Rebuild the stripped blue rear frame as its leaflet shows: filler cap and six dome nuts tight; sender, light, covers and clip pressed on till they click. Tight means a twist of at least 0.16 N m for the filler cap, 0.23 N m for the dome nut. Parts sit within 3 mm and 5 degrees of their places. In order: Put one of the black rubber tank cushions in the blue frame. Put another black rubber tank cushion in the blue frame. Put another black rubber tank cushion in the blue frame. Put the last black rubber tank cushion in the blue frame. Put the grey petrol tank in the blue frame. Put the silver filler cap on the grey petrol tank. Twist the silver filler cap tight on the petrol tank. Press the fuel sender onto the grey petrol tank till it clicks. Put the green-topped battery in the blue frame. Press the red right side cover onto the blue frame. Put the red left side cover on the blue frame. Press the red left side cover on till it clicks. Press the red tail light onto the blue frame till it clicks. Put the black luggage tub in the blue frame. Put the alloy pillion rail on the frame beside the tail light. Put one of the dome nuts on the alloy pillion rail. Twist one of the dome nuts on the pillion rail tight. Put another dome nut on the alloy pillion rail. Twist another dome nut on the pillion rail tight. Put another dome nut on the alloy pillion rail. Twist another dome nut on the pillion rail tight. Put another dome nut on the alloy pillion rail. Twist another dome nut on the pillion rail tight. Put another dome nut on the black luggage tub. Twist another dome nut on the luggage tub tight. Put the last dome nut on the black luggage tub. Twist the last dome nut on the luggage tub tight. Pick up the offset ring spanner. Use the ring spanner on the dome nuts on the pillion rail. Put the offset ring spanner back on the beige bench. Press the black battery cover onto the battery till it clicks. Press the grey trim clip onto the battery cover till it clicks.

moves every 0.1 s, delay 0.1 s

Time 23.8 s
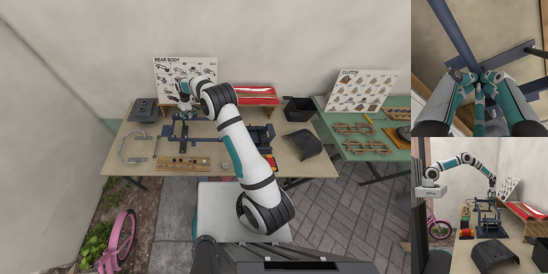C557 R470684416500600500401500484018t500481646i516495647m509514646r490513646l482494647e511577333 E500557

Rt500499500m501500500l499500500
Rt500499500i501499500m501500500r500501500
R501498499t500497500i503499500m502502500r498502500l497499500
Rt500493500i508497500m505507500r495507500l493498500
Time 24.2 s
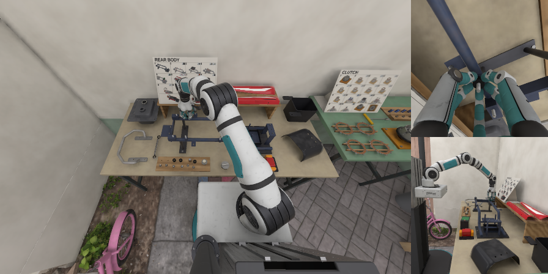C557 R470684415500600500401500484022t500479646i517495647m510515647r489514647l480494647e511577333 E500557

Rt500490500i510497500m507509500r493509500l491497500
Rt500492500i509497500m507508500r494509500l492497500
Rt500496500
Rl498499500
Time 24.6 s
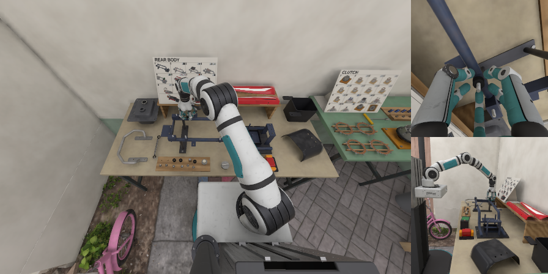C557 R470684415500600499401500484041t500470646i526492647m516523647r483522646l473491647e511577333 E500557

hold
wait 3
R501498499
R501494499
R501488499
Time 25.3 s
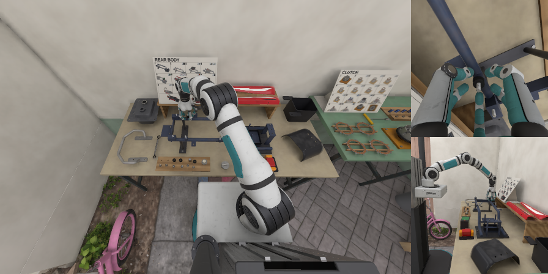C557 R470684416500600499401500484046t500469646i529491647m518525647r482525646l471490647e511577333 E500557

R501480499
R501475499
R501482499
hold
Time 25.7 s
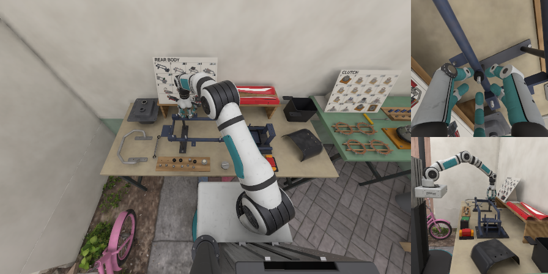C557 R469677416500600500401500484046t500469646i529491647m518525647r482525646l471490647e512573332 E500557

hold
hold
R497494487500499500500t500501500i499500500m499499500r501499500l501501500
R492490473500497500500
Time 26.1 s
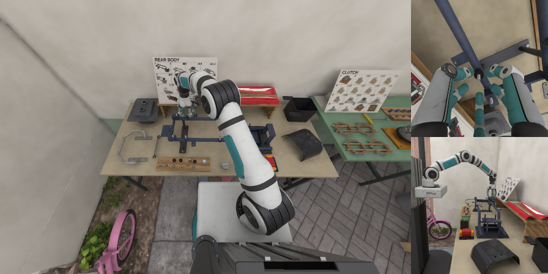C557 R470676415500600499401500484046t500469646i529491647m518525647r482525646l471490647e512573332 E500557

R487487458500496500500
R485488449500495500500
R483489443500494500500
R482492441500494500500
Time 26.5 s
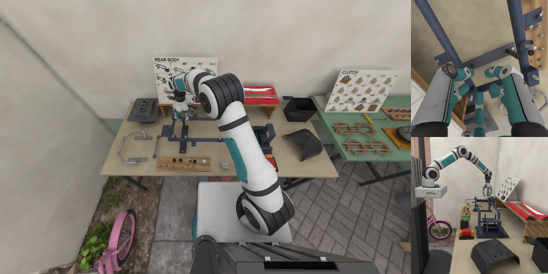C557 R464671400500600500402500479044t500470646i528491647m518524647r482524646l471491647e511561322 E500557

R481494440500494500500
R481496440499494500500
R481498439499494500500
R481500441500494500500
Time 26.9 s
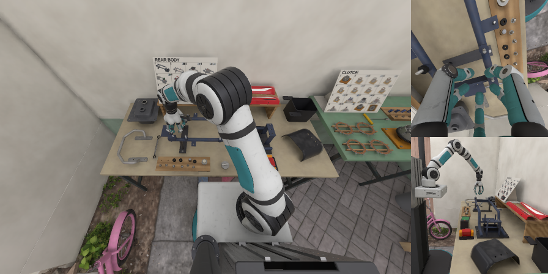C557 R456669375500600500405500470044t500470646i528491647m517524647r482524646l472491647e509550309 E500557

R483506446500495500500
R486515455499496501500
R491530469499497501500
R495542481499498500500
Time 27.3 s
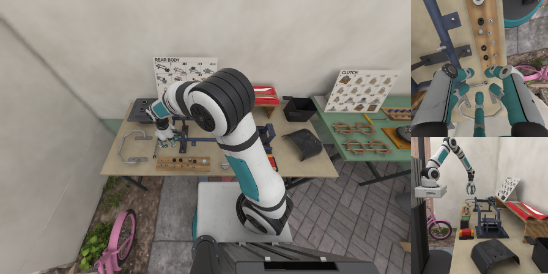C557 R448672353500600501407500463044t500470646i528491647m517524647r482524646l472491647e507546299 E500557

R498553491
R500557496
R502554499
R501546499
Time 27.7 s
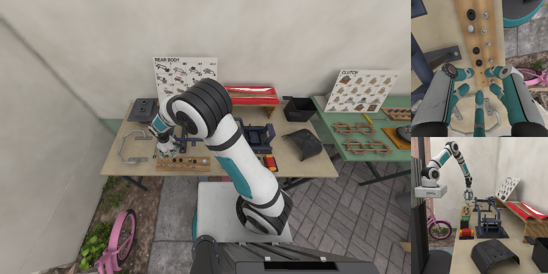C557 R446694348501600499408501461044t500470646i528491647m517524647r482524646l472491647e498555304 E500557

R501535500
R501525499
R501517499
R501511499
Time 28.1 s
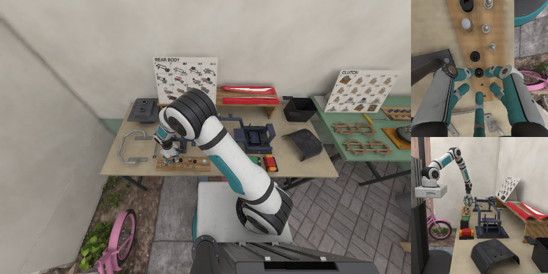C557 R446710348501600499408500461044t500470646i528491647m517524647r482524646l472491647e492565309 E500557

R501505499
hold
hold
hold
hold
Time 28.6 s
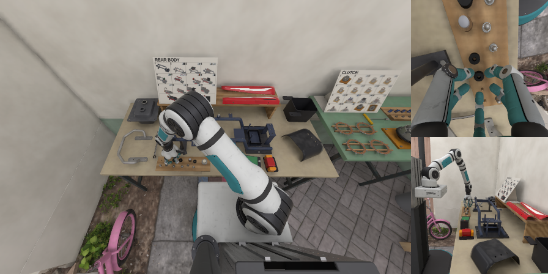C557 R446714348500600500408500461044t500470646i528491647m517524647r482524646l472491647e491567310 E500557

R501505500t500503500i496501500m498497500r502497500l504501500
R500511500t500505500i495502500m497496500r503496500l506502500
R501513500i495502500m497496500
R501512500t500504500i496501500m497497500r503496500
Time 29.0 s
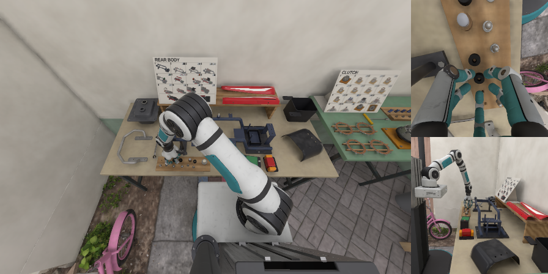C557 R446717348500600500408500461037t500474646i525492647m516521647r484522647l475492647e490569311 E500557

R501510499t500503499i495502498m497496498r503496498l506502498
R500507499t500501500i499500500m499499500r501499500l501500500
Rt500501500i498501499m499498499r501499499l502501499
Rt500504498i494502497m497495497r503495498l506502497
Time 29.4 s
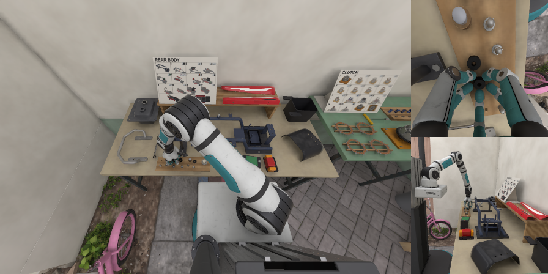C557 R446721348500600500408500461030t500476646i521493646m513518646r487518646l480493646e488572313 E500557

Rt500501500i501500500m501500500r500500501l498500500
Rm501502501l497499501
Rm502503502
Rt500500501i500500501m500501501r500500501l500500501
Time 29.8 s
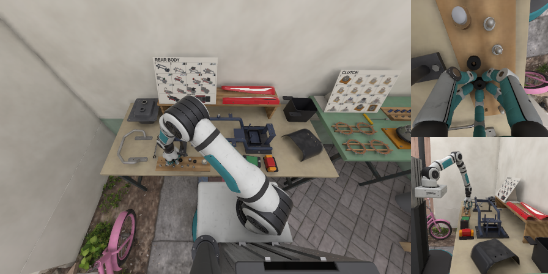C557 R446721348500600500408500461028t500478646i521493646m513518646r487517646l479494646e488572313 E500557

Rt500504501i497501501m498497501r502497501l504501501
Ri496501500r503497500
Rt500505500i495501500m497496500r503496500l505501500
Rt500506500i495502500m496495500r503495500l506502500
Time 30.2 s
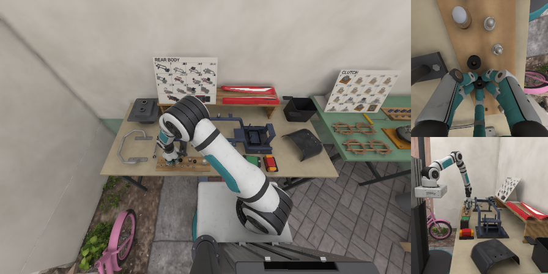C557 R446721348500600500408500461021t500481647i518494647m511516647r489515647l482494647e488572313 E500557

Rt500502500i499500500m496495500r500499500l504501500
Rt500503498i496501498m498497498r502496498l504501498
Rt500507495i490503494m495493494r506492494l509503494
Rt500511494i486505492m492489491r509488492l514505491
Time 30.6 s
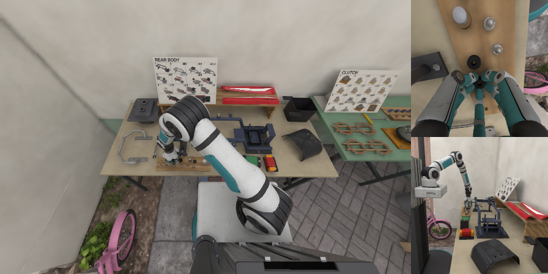C557 R446721348500600500408500461019t500482647i518494647m510514648r490514647l483495648e488572313 E500557

Ri485504492m492488492r509488492l514505492
Ri486504492l514504492
hold
Rr509489492l514503492
hold
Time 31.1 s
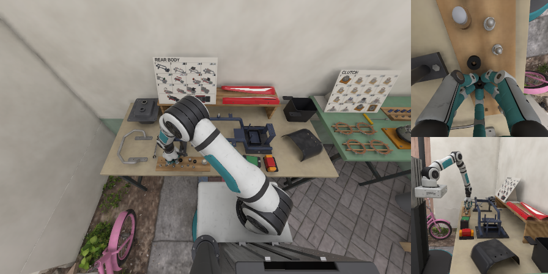C557 R446721348500600500408500461017t500483647i517495646m510513646r490513647l484495646e488572313 E500557

hold
R502486500
R503471502
R505456504
